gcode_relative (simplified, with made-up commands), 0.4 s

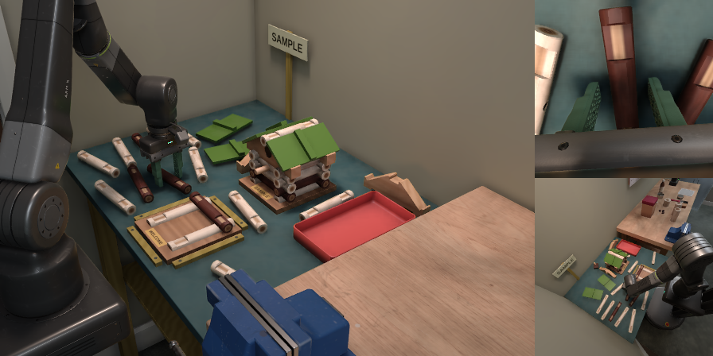R 444 204 17, 1 0 -100, -99 -11 -1, 49. Base. Camera -93 -884 743, 52 67 -52, 79 -62 -1

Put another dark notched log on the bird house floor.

G91 G1 X-0.5 Y0.6 Z-0.5 A-0.2 B0.1 C0.0 S0.0
